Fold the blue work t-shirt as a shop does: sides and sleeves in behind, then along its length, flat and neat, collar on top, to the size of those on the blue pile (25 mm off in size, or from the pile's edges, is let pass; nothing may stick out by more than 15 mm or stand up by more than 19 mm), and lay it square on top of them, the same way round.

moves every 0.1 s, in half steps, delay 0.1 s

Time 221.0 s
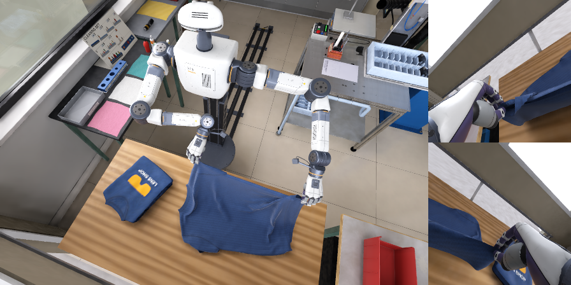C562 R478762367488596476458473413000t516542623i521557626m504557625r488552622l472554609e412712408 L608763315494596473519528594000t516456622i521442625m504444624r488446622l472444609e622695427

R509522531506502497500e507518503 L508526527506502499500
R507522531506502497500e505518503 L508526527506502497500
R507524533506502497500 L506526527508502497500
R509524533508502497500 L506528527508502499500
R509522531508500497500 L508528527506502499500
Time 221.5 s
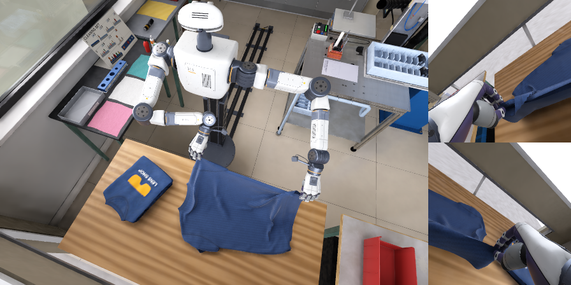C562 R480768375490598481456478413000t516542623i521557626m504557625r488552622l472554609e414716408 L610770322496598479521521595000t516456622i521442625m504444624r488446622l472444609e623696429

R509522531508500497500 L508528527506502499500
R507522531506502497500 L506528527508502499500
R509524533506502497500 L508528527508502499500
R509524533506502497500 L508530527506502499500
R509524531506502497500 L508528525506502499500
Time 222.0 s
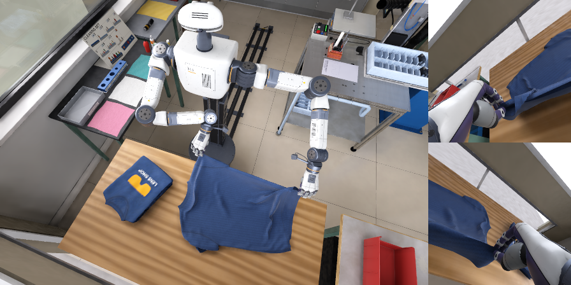C562 R483774384493599486454485412000t516542623i521557626m504557625r488552622l472554609e415722410 L612778329496599485523515596000t516456622i521442625m504444624r488446622l472444609e623696431

R509522531506502497500e504530512 L506528525506502499500
R508520527506500497500e504534515 L506524523506502497500
R506518523506500497500e503532516 L505522521506502497500
R503514520 L505518517
R503512516504500499500 L504514512504502499500
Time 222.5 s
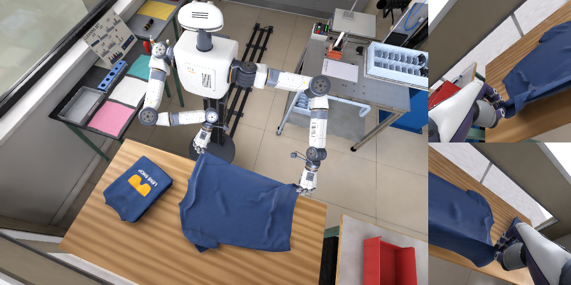C562 R485780391495599491453490412000t516542623i521557626m504557625r488552622l472554609e416729413 L614784335498599490525510596000t516456622i521442625m504444624r488446622l472444609e624696433

R504508510 L503510508
R503504506 L503506504
hold
L500500502
hold
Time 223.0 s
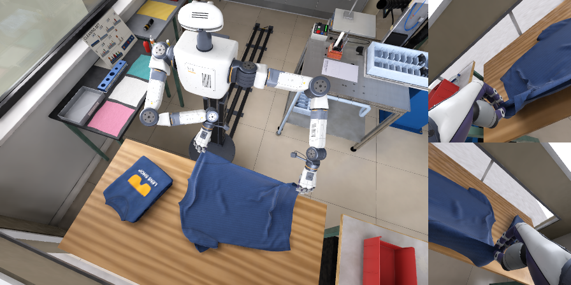C562 R485781393495600492453491412000t516542623i521557626m504557625r488552622l472554609e417731414 L614786337498600491526509596000t516456622i521442625m504444624r488446622l472444609e624697433

hold
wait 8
Re498506498 L500498500e500504502
Le501510508
Re499512496 Le501514508
Re499512496 Le501516508
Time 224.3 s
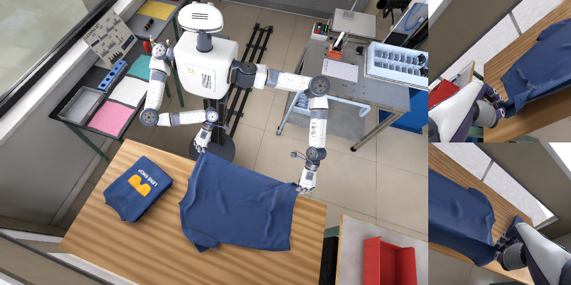C562 R485781393495600492453491412000t516542623i521557626m504557625r488552622l472554609e417732414 L614786337498600491526509596000t516456622i521442625m504444624r488446622l472444609e624698434

R500498500e499510494 Le502518510
Re500500490 Le502522512
Re501492484 Le502524512
Re503488481 Le502528514
Re503488481 Le502530514
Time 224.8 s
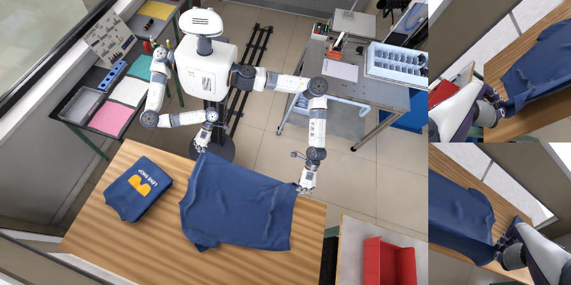C562 R485781393495600492453491412000t516542623i521557626m504557625r488552622l472554609e417733412 L614786337498600491526509596000t516456622i521442625m504444624r488446622l472444609e625702436

Re503488481 Le502532514
Re503490483 L500498500e502534514
Re501490484 Le503538516
Re502492486 Le502540514
Re502494488 Le502542514
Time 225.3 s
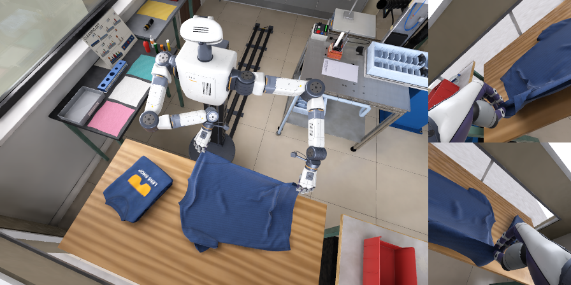C562 R485781393495600492453491412000t516542623i521557626m504557625r488552622l472554609e418731407 L614786337498600491526509596000t516456622i521442625m504444624r488446622l472444609e625711440

Re502494489 Le502544512
Re501494492 Le502544510
Re501494494 Le501538508
Re501494494 Le501532506
Re501496496 Le501538506
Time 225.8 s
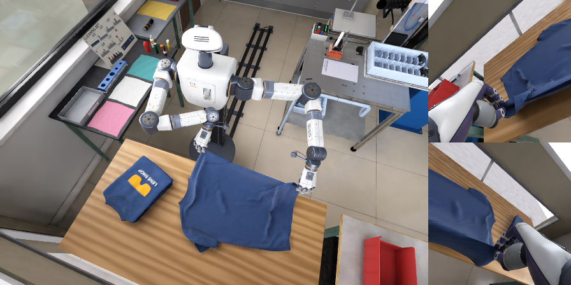C562 R485781393495600492453491412000t516542623i521557626m504557625r488552622l472554609e418729405 L614786337498600491526509596000t516456622i521442625m504444624r488446622l472444609e625721443

Re499500496 Le501542506
R500498500e500502498 Le501544506
Re500504500 Le501544504
Re500504500 Le501548504
Re498504502 Le500540500
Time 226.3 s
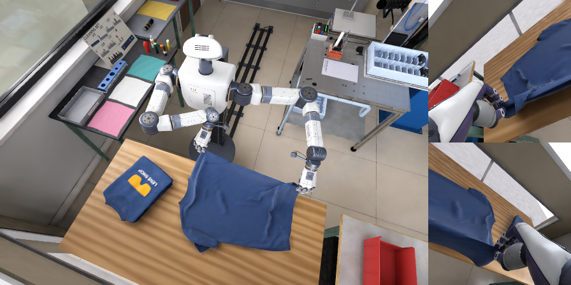C562 R486781393495600492453491412000t516542623i521557626m504557625r488552622l472554609e418729404 L614786337498600491526509596000t516456622i521442625m504444624r488446622l472444609e626732445

Re498504502 L500500500e500540500
Re499504504 Le500540498
Re499506504 Le500544498
Re499506504 Le502544498
Re499506506 Le499538496
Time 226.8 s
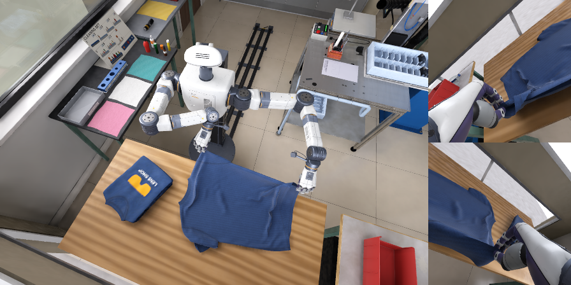C562 R485781393495600492453491412000t516542623i521557626m504557625r488552622l472554609e418731405 L614786337498600491526509596000t516456622i521442625m504444624r488446622l472444609e626742446

Re497508507 Le499540494
Re497510509 Le499544492
R500500500e497510509 Le499548492
Re497512509 Le498546490
Re497512509 Le498544488
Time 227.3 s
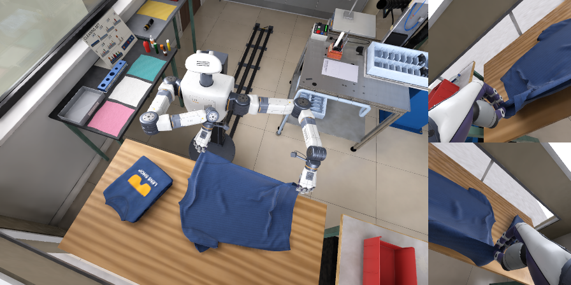C562 R485781393495600492453491412000t516542623i521557626m504557625r488552622l472554609e418733406 L614786337498600491526509596000t516456622i521442625m504444624r488446622l472444609e626753444

Re497508509 L500500500e498536490
Re497508509 Le498530490
Re499508506 L500502500e498526490
R500502500e499508506 Le498526490
Re499506506 Le499522492
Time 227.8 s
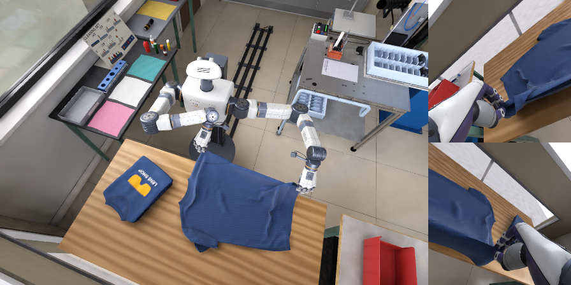C562 R486781393495600492453491412000t516542623i521557626m504557625r488552622l472554609e418735408 L614786337498600491526509596000t516456622i521442625m504444624r488446622l472444609e625763442

hold
R498500500e499504504 Le499516494
Re499504504 Le499514494
hold
hold
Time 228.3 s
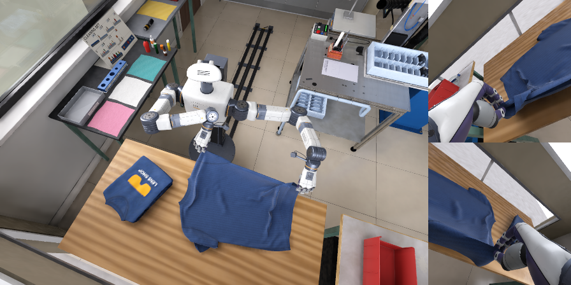C562 R485781393495600492453491412000t516542623i521557626m504557625r488552622l472554609e417736410 L614786337498600491526509596000t516456622i521442625m504444624r488446622l472444609e625767441

Re500502502 Le500504498
hold
hold
hold
hold
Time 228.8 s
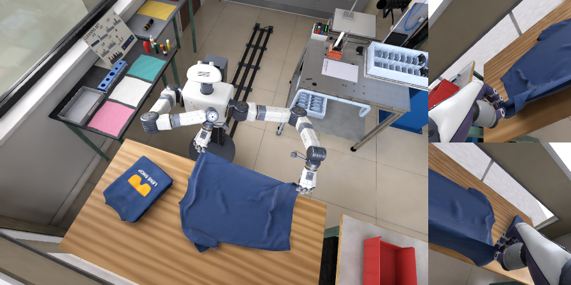C562 R485781393495600492453491412000t516542623i521557626m504557625r488552622l472554609e417737410 L614786337498600491526509596000t516456622i521442625m504444624r488446622l472444609e625768440

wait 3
R500502500e501490504 L500502502
Re499484506 L500504502
R498502498e497480509 L501508504502498500500
R497506494e495482509 L503512504
R497508492e495484509 L503516504
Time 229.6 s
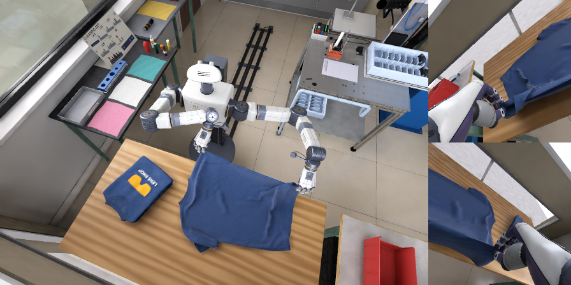C562 R485781392495600492453491412000t516542623i521557626m504557625r488552622l472554609e417734411 L614787337498600492525508596000t516456622i521442625m504444624r488446622l472444609e625768441

R496510490e495486509 L503518506500498500500
R496512488498498500500e493486507 L501522508
R494512487e491488507 L504524510500496502500
R494514485498498500500e493488507 L504526510502496502500
R493518483500498500500e491490507 L504528512
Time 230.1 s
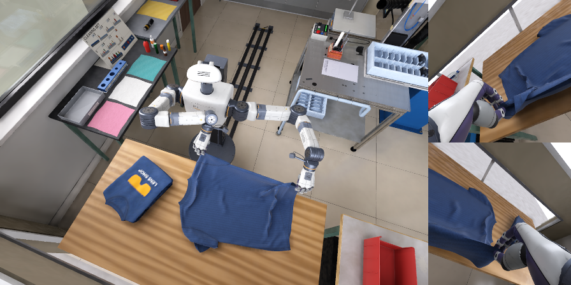C562 R484784389495600491454490412000t516542623i521557626m504557625r488552622l472554609e416730413 L615792339498600492523508597000t516456622i521442625m504444624r488446622l472444609e626768444

R493520483e493490505 L504528510502498500500
R493520481498498500500e493492505 L506528511502496500500
R493520481498496500500e492500501 L504526512
R493520481500496498500 L504526512502498500500
R493522479502498498500 L504524512502498500500
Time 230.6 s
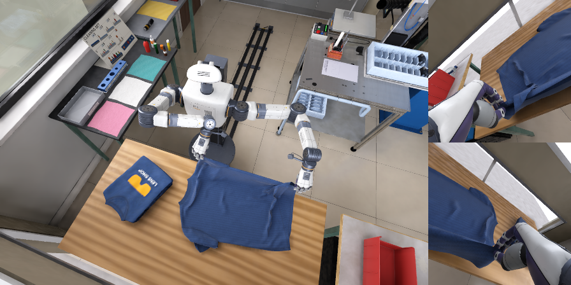C562 R482789385495599491457490411000t516542623i521557626m504557625r488552622l472554609e414729414 L616799342498600494521506598000t516456622i521442625m504444624r488446622l472444609e626768448

R494524477502498500500 L506524511502496500500
R494524477502498500500 L506524513502496500500
R496524476502498498500 L506524511502498500500
R496524474502498498500 L506522509502498500500
R496526472502498500500 L505520507504498499500
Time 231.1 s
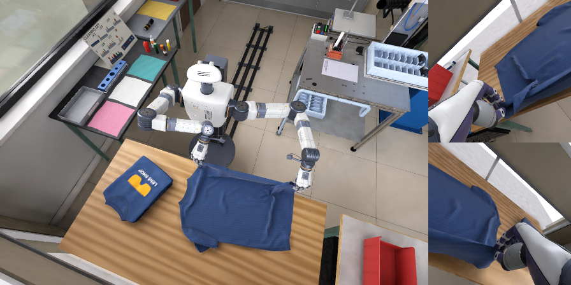C562 R481795379497600493458492410000t516542623i521557626m504557625r488552622l472554609e412733413 L618805345499600496518504598000t516456622i521442625m504444624r488446622l472444609e626768451

R495526470502498500500 L504518501
R495526470502496500500 L502518498502498500500
R495526468e491530491 L499518492502498500500
R495526466502498498500 L498518488
R494526464502498498500 L499516484502498500500
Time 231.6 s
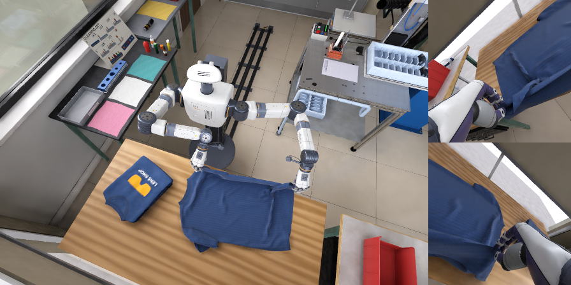C562 R480802371498600494460494408000t516542623i521557626m504557625r488552622l472554609e410739411 L618810345499600498517502599000t516456622i521442625m504444624r488446622l472444609e626768451

R494526462502498500500 L499514482502498500500
R494526462502498500500 L497514480
R496526464502496498500 L497516480504500497500
R494526464502496498500 L497518480
R494528464 L497518480502498500500
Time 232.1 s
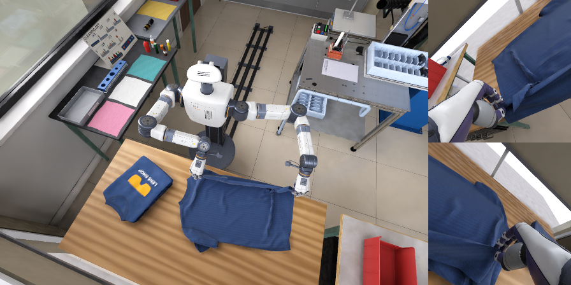C562 R479809362499600497462496407000t516542623i521557626m504557625r488552622l472554609e410745409 L617814340500600500516500599000t516456622i521442625m504444624r488446622l472444609e626767446

R494528464502498500500 L499516480
R496526464502498500500 L497516480
R494524464502498498500 L497516480
R495526468502498498500e505516495 L497516480500498500500
R496522472502498500500e504510497 L497514480
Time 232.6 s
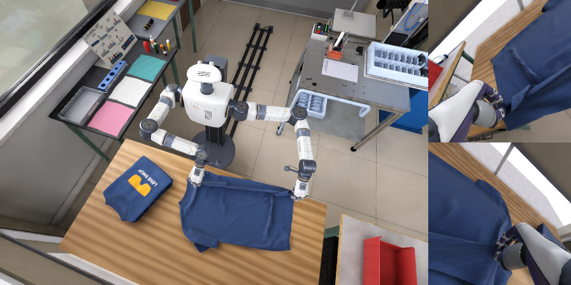C562 R477815353500600499464499407000t516542623i521557626m504557625r488552622l472554609e410751408 L617818335499600501515499599000t516456622i521442625m504444624r488446622l472444609e625767441

R496518476502498500500e504508497 L499512484
R497514482 L500510488
R498512486 L498508490
R498508490 L499506492
R499506492 L499504496
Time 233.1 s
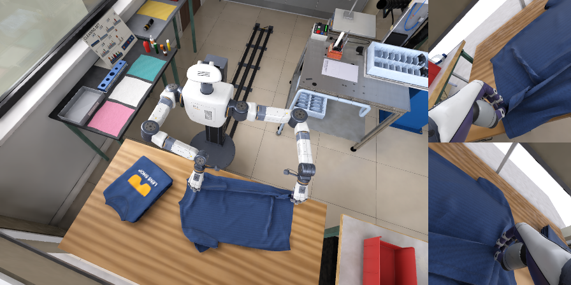C562 R476820348500600500465500406000t516542623i521557626m504557625r488552622l472554609e411754407 L616821331499600501514499599000t516456622i521442625m504444624r488446622l472444609e625767436

R499502496500498500500
L500500500
hold
hold
R500500500
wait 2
R499500496
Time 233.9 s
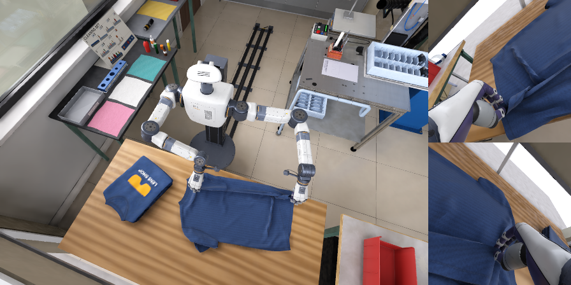C562 R476820347500600500466500406000t516542623i521557626m504557625r488552622l472554609e411754407 L616821331499600501514499599000t516456622i521442625m504444624r488446622l472444609e625767436

R499502492 L500502500
R500504488500498500500 L500504500
R500504486 L502506500
R501504484500498500500
R499504482500498500500 L502504498
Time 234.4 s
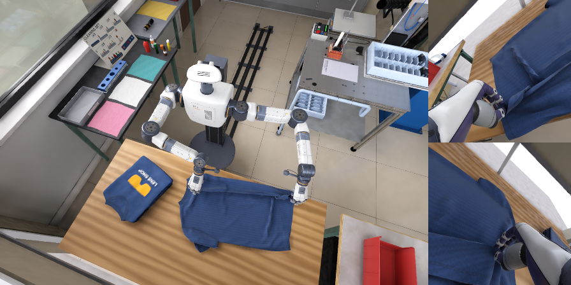C562 R476821345500600500467500406000t516542623i521557626m504557625r488552622l472554609e412755406 L616822331499600501514499599000t516456622i521442625m504444624r488446622l472444609e624767436

R499504482 L502504498
R499504484500498500500 L502504500
R500504486
R500502490498498500500 L500502500
R499502494 L500502500
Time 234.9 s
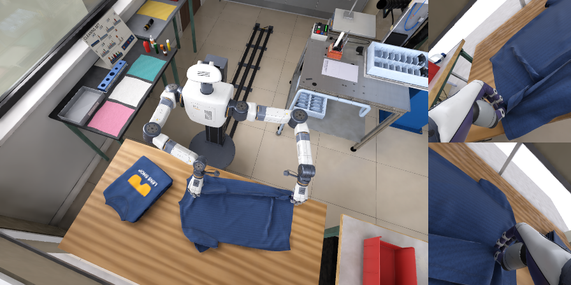C562 R476822340500600500468500405000t516542623i521557626m504557625r488552622l472554609e413756406 L617823331499600501514499599000t516456622i521442625m504444624r488446622l472444609e624767436

hold
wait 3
R500500498 L500500498t500492497
R499498496t500508497i500493497m500498499r500502500l500502500 L499500494
R499498494t499499500i500498499m500500501r500505500l500505500 L499500492t500496499i500506498m500501500r500499500l500499500
R497500494t499491502i500504500m500504501r500508500l501507500 L499500494t499505501i500501499m500497501r500495500l500494500
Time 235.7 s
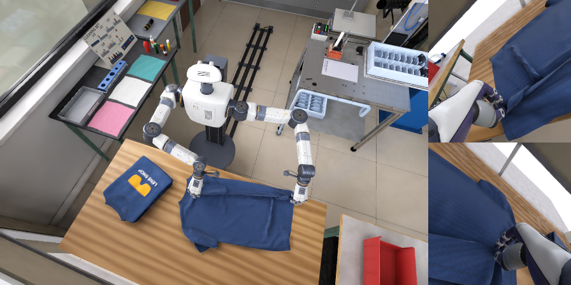C562 R476822340500600499469499405000t516542623i521557625m504557625r488552622l472554609e413757406 L617823331499600501514499599000t516456622i521442625m504444624r488446622l472444609e624767435

R497500494t499490502i500505500r500508500l500507500 L499500494t499511502i500497500m500495501r500492500l500493500
R497500494t499489501i500507500m500505500r500508500l500508500 L499498494t499514502i500494500m500493501r500491500l500492500
R499498494t499494500 L499498494t499511502i500494501l501494500
R499498494t500495500i500505500m500505500r500505500l500505500 L499498494t500508501i500495500m500495500r500495500l501494500
R499498494l500503500 L499498494t500504500i500497500
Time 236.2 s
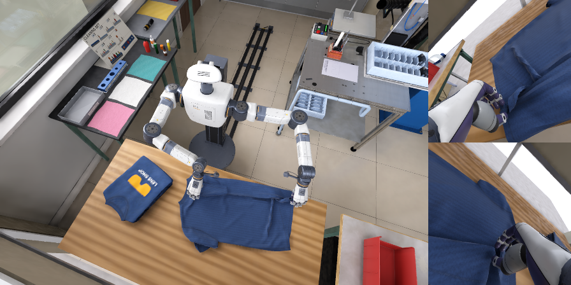C562 R475822338500600500469500405018t515530624i521563625m504563625r488563622l472565609e413757406 L616823329499600501514499599017t515469624i521437625m504437625r488436622l472435609e624767434

R499498494t500496500i500504500m500505500r500504500l500504500 L499498494t500504500i500496500m500496500r500496500l500495500
R499498494r500503500 L499498494
R499498494t500496500i500504500m500504500r500505500l500505500 L499496494t500504500i500495500m500496500r500495500l500496500
R499498496t500497500 Ll500497500
R499496496t500495500i500505500m500504500r500504500l500505500 L501496496t500505500i500495500m500495500r500495500l500496500
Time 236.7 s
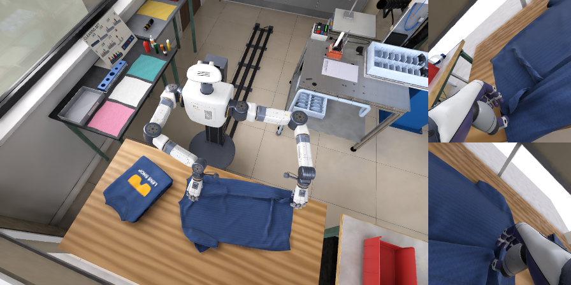C562 R475821337500600500469500405029t515525624i521568625m504569625r488569622l472571609e414757406 L616822328499600501514499599029t515475624i521431625m504432625r488431622l473429609e624767432

R497496496r500503500e496506501 L501496496i500497500r500497500
R497496494t500496500i500504500m500504500r500504500l500504500 L499496496t500504500i500496500m500496500r500496500l500496500
R497496494 L499496496500498500500i500498500r500498500
R499494496502498500500t500497500i500503500m500503500r500503500l500503500 L499494496t500503500i500497500m500497500r500497500l500496500
R499488496m500502500 L499490496l500498500
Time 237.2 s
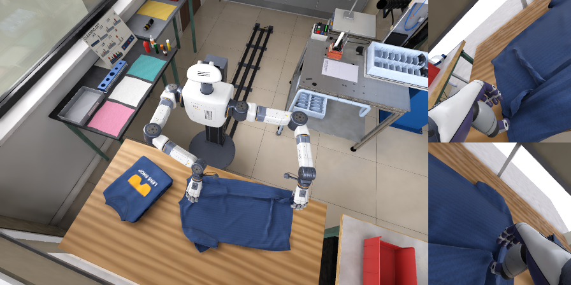C562 R475820335500600500469500405040t515520624i521574625m504574626r487575622l472577609e414758406 L616821326499600501514499599040t515480624i521425625m504426625r488425622l473423609e624767432

R499484496500498500500t500496500i500503500m500503500r500503500l500503500 L499486496t500504500i500497500m500497500r500497500l500497500
R499478496498498500500 L501480496500498500500t500503500
R499476496500496500500t500496500i500503500m500503500r500503500l500503500 L501474496t500503500i500497500m500497500r500497500l500497500
R497470496 L499470496500498500500
R497468496500498500500t501497500i500503500m500503500r500503500l500503500 L499468496t500503500i500497500m500497500r500497500l500497500
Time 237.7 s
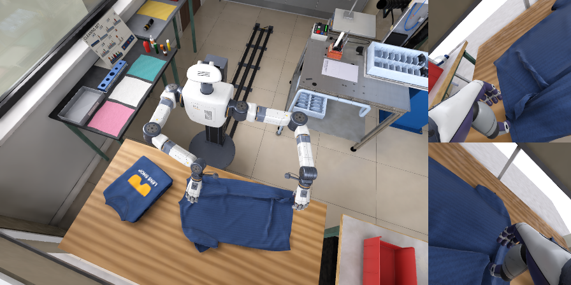C562 R475816335500600500471500404048t514515624i521578625m504578626r487579622l472581609e413756406 L616817325499600501512499599048t515485624i521422625m504422625r488421622l472419609e623767431

R499464496500498500500 L501466496500498500500
R499464496500498500500t500497500i500503500m500503500r500503500l500503500 L502464498t500504500i500497500m500497500r500497500l500497500
R499462496500496500500t500498500 L502462498500498500500
R499464496 L502464498
R498476498 L502476498
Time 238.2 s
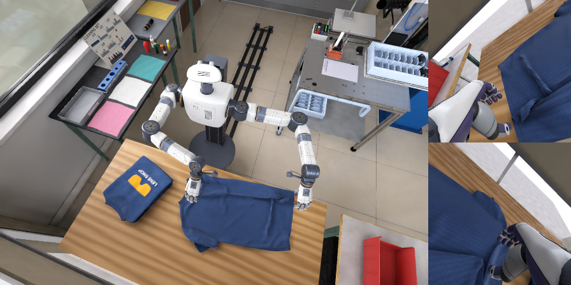C562 R474807334500600500473500404056t515511624i521582625m504582626r487583622l472585609e413752407 L616808325499600500511500599056t514489624i521418625m504418625r488417622l472415609e623767430

hold
R500500500
hold
hold
R500500498500498500500 L497500494500498498500
R497500494500496500500i500501500m500501500 L492502487
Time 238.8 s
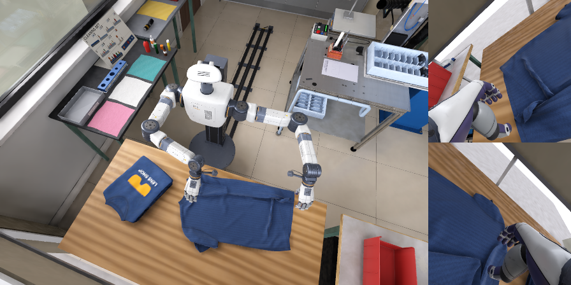C562 R474804333500600500474500403057t515511624i521582625m504583626r487583622l472586609e413751407 L617805324499600501511499599057t514490624i521417625m504417625r488417622l472414609e623767429

R494500487500492500500e496496503 L486504474500498498500
R491500483500488500500t500499500r500501500 L482506462500498498500
R491500479500484500500 L478506451499498496500
R488500476500482498500t500499500r500501500l500501500 L475506445499496494500
R488500474500482498500 L473508444499496494500
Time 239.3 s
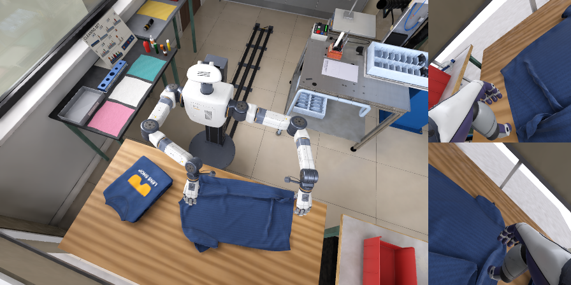C562 R472804330500600500483500401058t515510624i521583625m504583626r487584622l472586609e412751407 L612806316502600500509500600057t514490624i521417625m504417625r488417622l472414609e621767422

R488500476500482500500t500499500i500501500m500501500r500501500 L473508444499496494500
R490500475500482500500 L473508444499496496500
R488500476500482500500e498508498 L473508442499496496500e469494444
R488502476500482500500 L473508442499496494500e467492445
R488500476498482500500t500499500i500501500m500501500r500501500l500501500 L473506442499496494500
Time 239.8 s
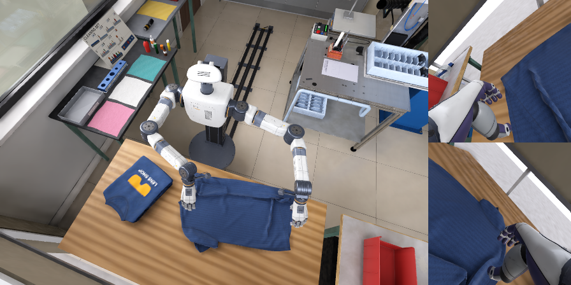C562 R470804323500600501500501400060t515510624i521584625m504584625r487585622l472587609e410754407 L606809301506600500505499600057t514490624i521417625m504417625r488417622l472414609e614767408

R488500476498482500500 L473508444499496494500
R488500474500482500500 L475508443499496494500
R488500474500482500500 L473508444499496494500
R488500476500482498500 L473508444499498494500i500499500m500499500r500499500
R490500477498484498500 L476506449499498494500
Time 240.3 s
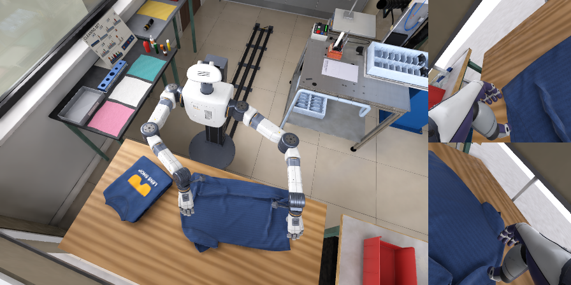C562 R466804317500600500516500401061t515509624i521585625m504585625r487585622l472588609e411757406 L599810286511599501501499600057t514490624i521417625m504417625r488417622l472414609e604766394

R491500481498486500500t500499500i500501500m500501500 L479506457499498496500
R494500487500490500500 L485504468500498498500
R497500492500492500500 L491504479500498498500
R499500496
L500500498
